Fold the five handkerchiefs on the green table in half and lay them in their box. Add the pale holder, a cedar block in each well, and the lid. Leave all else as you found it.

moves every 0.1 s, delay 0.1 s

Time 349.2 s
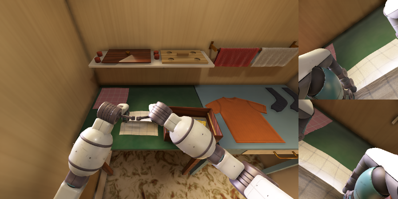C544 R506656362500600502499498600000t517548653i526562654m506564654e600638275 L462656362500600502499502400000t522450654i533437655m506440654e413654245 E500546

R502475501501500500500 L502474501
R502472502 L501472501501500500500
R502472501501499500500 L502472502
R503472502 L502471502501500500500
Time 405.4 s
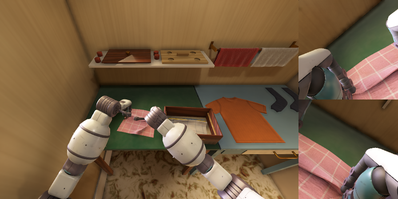C544 R508666364500600503520497598000t520549654i531562654m506561655e588648266 L464658371500600502478502402000t518447651i531436655m505435655e407650254 E500546

R500502499 Li500502499
R500499499
R500496499
R500490500 L500499500500499500500
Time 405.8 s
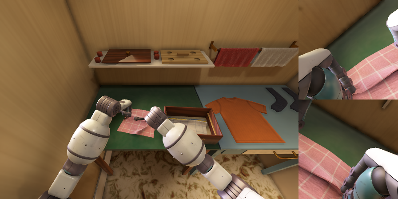C544 R508665364500600502520498598000t520549653i531562654m506561655e588647266 L464658371500600502478502402000t518447651i531436655m506435655e407650253 E500546

R500486500500499500500 L500498500
R500483501500498500500e502495509 L500497500500499500500
R500483501e503495509 L500496500500499500500
R501483501500498500500 L500493500
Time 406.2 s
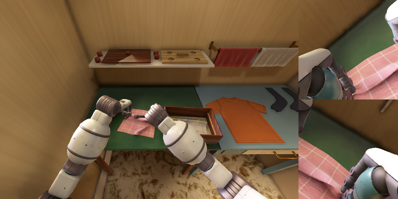C544 R508660364500600503518497598000t520549653i531562654m506561655e588647268 L464657371500600502480502402000t518447651i531436655m506435655e407650254 E500546

R500486500500498500500 L500492499500499500500
R500489500500498500500 L500492499
R500492500500498500500 L501494499500499500500
hold
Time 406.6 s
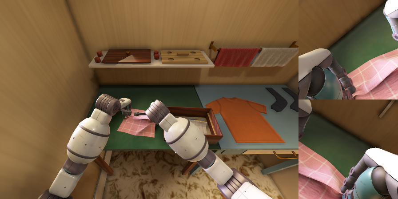C544 R508654364500600503516497599000t520549653i531562654m506561655e589645270 L464654371500600502481502402000t518447651i531436655m506435655e407650255 E500546

Lm500502499
R500500500
hold
hold
hold
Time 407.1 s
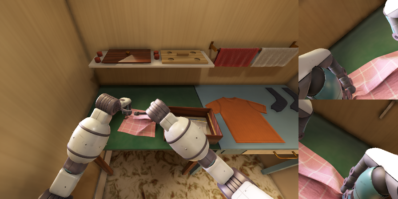C544 R508653364500600503515497599000t520549653i531562654m506561655e589645271 L464653371501600502481502402000t518447651i531436655m505435655e408650255 E500546

R501497502 L500502500t500501500i500501500m500501500
R501494504500499500500 L500504501500499500500t500511501i502489502m500492501
R502493505 L501505501499498500500t500526502i502477502m499482501
R502494505500498500500 L502505501t501531501i500470500m500472500
R502493506 L502505501500499500500t501524500i499481499
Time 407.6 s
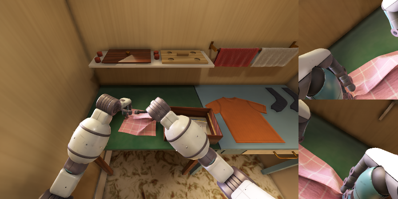C544 R509652365500600503514497599000t520549653i531562654m506561655e589644272 L465655371501600502482502402010t518457652i533427657m505427656e408650255 E500546

R502493506500498500500 L502506501500499500500t502512499i498488498m501487498
R501494506500498500500 L502507500500498500500i498495499m500494499
R502495506500498500500 L503506500t501501500
R502496504 L502504500t501501501m500499500
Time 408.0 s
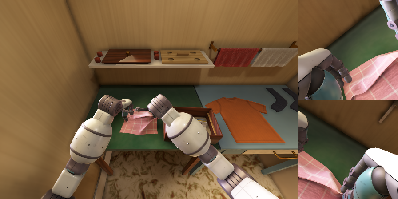C544 R510649367500600503511497599000t520549653i531562654m506561655e590643274 L465657372501600501484501401054t520480652i531405655m506405654e410651254 E500546

hold
R500500500
Lt501499500
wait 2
L501503503502498500500
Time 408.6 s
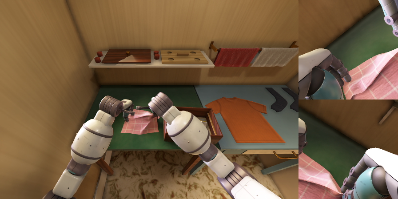C544 R510648369500600503510497599000t520549653i531562654m506561655e590642275 L466658372500600501485501401056t521480653i530404655m505404655e410651254 E500546

L501505506505496500500
L501507507506495499500
L501507506506495499500
L501509505505496500500
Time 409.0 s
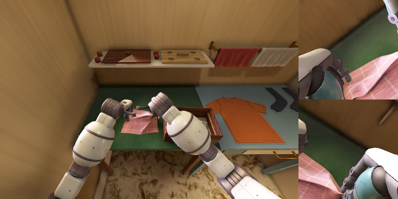C544 R510648369500600503510497599000t520549653i531562654m506561655e590642275 L466660374501600507490507401056t521480653i530404655m505404655e412652252 E500546

L501510504505498500500
L501512503504499500500
L501513502504499500500
L501508501
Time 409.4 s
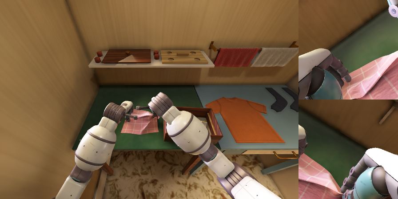C544 R510648369500600503510497599000t520549653i531562654m506561655e590642275 L467664376501599513493513401056t521480653i530404655m505404655e414654248 E500546

L500503500
hold
hold
L500503498t501500501
L500503496
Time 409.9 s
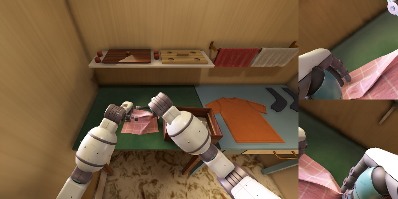C544 R510648369500600503510497599000t520549653i531562654m506561655e590642275 L467665376501599514494514401056t521480653i530404655m505404655e414654247 E500546

L499503494
L499504493
L500504493t501505501
L500503492t501507501
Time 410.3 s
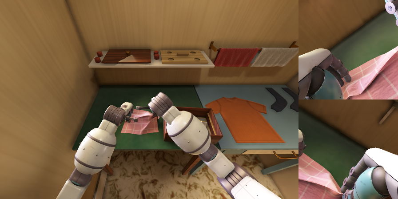C544 R510648369500600503510497599000t520549653i531562654m506561655e590642275 L466665374501599515494515401050t521474653i530404655m505404655e413654245 E500546

L500503492t501509501
L500504493t500510500
L500504496t500510500
Lt500510500
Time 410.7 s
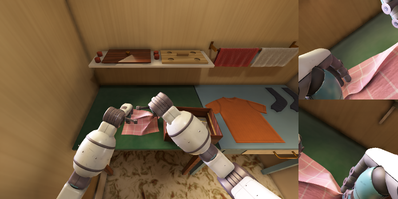C544 R510648369500600503510497599000t520549653i531562654m506561655e590642275 L466665372501599515494515401052t522477653i530404655m505404655e413655243 E500546

Lt500510500
hold
hold
Lt499508501
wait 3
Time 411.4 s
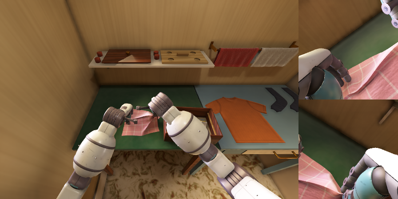C544 R510648369500600503510497599000t520549653i531562654m506561655e590642275 L466664372501599515494515401058t522482653i530404655m505404655e413655243 E500546

Lt499506500
Lt499505500
L499503499
L499501499500500500500t499502500i500503500m500502500
L500498500t499496500i500506500m500505500
L500496500499500500500t500491500i500509500m500509500
L500495500t500488500i500510500m500510500
L500497501499500500500t500488500i500506500m500511500
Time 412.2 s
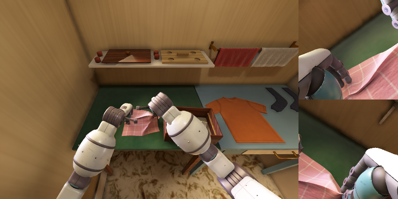C544 R510648368500600503510497599000t520549653i531562654m506561655e590642275 L466664371501599514494514401050t521479653i530410655m506409655e413654243 E500546

L500499501498500500500t500489500i500506500m500505500
L500499502t500499500i500502500m500501500
L500500502498500500500t500496499i500508499m500503499e497498507
L500501501498500500500t500499500i500503500m500502500
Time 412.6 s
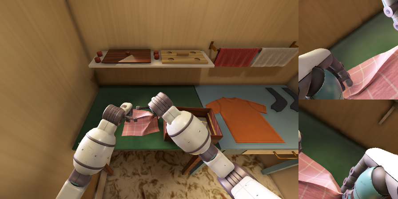C544 R510648369500600503510497599000t520549653i531562654m506561655e590642275 L466663372501599512494512401029t521467653i530417655m506418655e413654245 E500546

Lt500499500i500501500m500501500
L500501500499500500500t501491498i500505498m500503499
Lt500499500i500499500m500501500
Lt500498500i500501500
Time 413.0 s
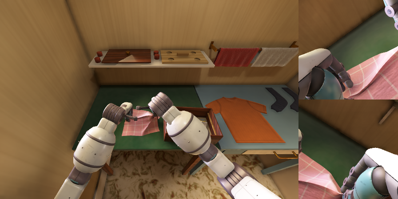C544 R510648368500600503510497599000t520549653i531562654m506561655e590642275 L466663372501600510494510401024t522465653i530422654m506420654e413654247 E500546

Lt500494499i500503500m500502500
Lt500501500i500499500m500499500
Lm500499500
L500501500
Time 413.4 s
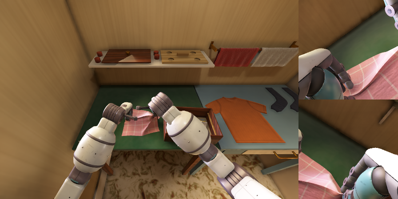C544 R510648368500600503510497599000t520549653i531562654m506561655e590642275 L466663372501600509494509401016t522460652i530424654m506422654e413654247 E500546

L500503500499500500500
L500505500
L500505501
L500505500
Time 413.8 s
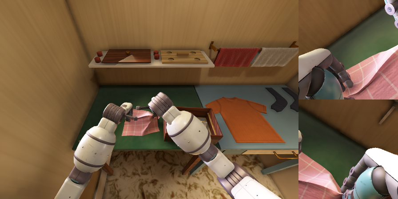C544 R510648368500600503510497599000t520549653i531562654m506561655e590642275 L466664372501600508494509401023t522464653i530421654m506420654e413654247 E500546

L500505500
L501504500t500497500i500502500m500501500
L500503500t500493499i500504499m500502499
Li500504499
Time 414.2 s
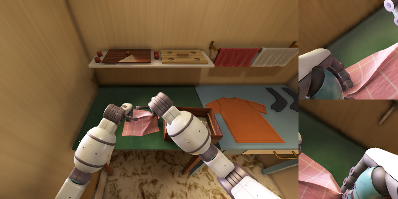C544 R510648369500600503510497599000t520549653i531562654m506561655e590642275 L466665372501600508494508401022t521464653i530421654m506420654e413654247 E500546

Lm500502500
Lt500499500
Lt500501500i500499500
L500502500499500500500t501500500i500500501
Lt501492498i500505499m500503499
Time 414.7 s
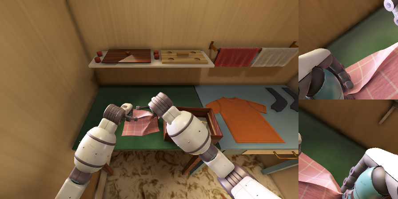C544 R510648369500600503510497599000t520549653i531562654m506561655e590642275 L466666372501600508494508401014t522458652i530425653m506423654e413654246 E500546

L500502501498500501500t502484495i499511497m501506498
Lt502480493i499514495m501508497
Lt501485495
Li500510497m500504499
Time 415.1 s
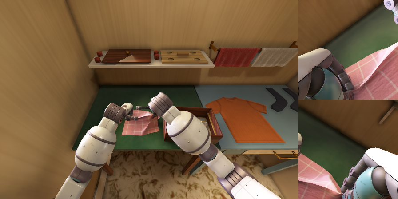C544 R510648368500600503510497599000t520549653i531562654m506561655e590642275 L466666372500600506494506400000t523449649i529431652m506428652e413654248 E500546

Lt501487496
Lt501487495i500512496m500503500
Lt502486495i500513496
Lm500504499
Lt502485494i499514495
Lt502484494m500504499
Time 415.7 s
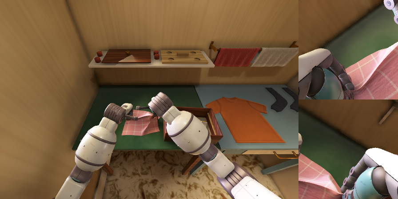C544 R510648368500600503510497599000t520549653i531562654m506561655e590642275 L466666372500600506494506400000t523447650i530430654m506433652e413654248 E500546

Li499515494
hold
Lm500504499
Lt502485494i499516494
hold
